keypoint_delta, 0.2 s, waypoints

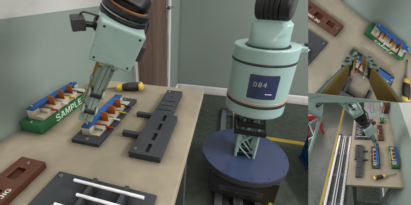R -164 254 464, -45 88 15, -13 -23 97, 17. Base. Camera 336, -1 46 89, 100 2 0

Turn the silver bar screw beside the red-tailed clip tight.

R480496507536512489529516488
